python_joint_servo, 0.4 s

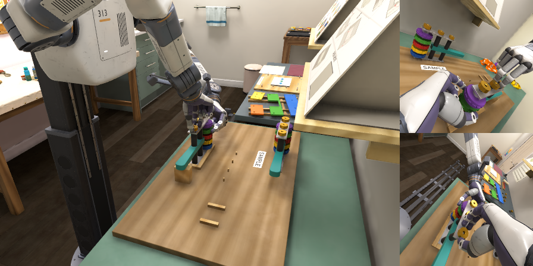R joints 115 13 -143 120 42 -3 53, 372 14 160, 0 0 -100, -1 100 0, 25, tips 16 28 123, 23 69 125, 6 67 124, -10 40 64, -21 39 58. L joints 3 60 -46 108 148 -23 -34, 374 122 103, -23 -91 -35, -97 24 0, 32, tips 15 -14 125, 16 -77 126, 6 -45 63, -10 -43 56, -22 -42 51. Torso joints 798. Base. Camera 687 -747 567, -32 83 -46, 93 36 -1
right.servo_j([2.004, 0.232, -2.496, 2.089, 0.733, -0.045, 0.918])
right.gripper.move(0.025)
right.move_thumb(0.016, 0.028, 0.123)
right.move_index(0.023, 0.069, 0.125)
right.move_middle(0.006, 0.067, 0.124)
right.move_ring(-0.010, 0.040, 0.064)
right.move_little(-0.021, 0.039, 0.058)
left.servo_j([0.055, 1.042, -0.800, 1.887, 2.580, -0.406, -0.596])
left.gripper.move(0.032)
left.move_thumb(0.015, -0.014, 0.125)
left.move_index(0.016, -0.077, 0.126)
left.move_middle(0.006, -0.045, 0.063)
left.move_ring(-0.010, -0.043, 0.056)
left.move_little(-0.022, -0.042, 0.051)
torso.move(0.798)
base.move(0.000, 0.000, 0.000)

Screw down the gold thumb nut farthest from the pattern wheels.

right.servo_j([2.046, 0.140, -2.560, 2.001, 0.373, 0.191, 1.143])
right.gripper.move(0.029)
right.move_thumb(0.015, 0.025, 0.124)
right.move_index(0.023, 0.068, 0.126)
right.move_middle(0.007, 0.070, 0.126)
right.move_ring(-0.010, 0.040, 0.065)
right.move_little(-0.021, 0.039, 0.059)
left.servo_j([0.051, 1.040, -0.796, 1.881, 2.583, -0.412, -0.601])
left.gripper.move(0.017)
left.move_thumb(0.014, -0.029, 0.123)
left.move_index(0.017, -0.062, 0.123)
left.move_little(-0.021, -0.042, 0.052)
torso.move(0.799)
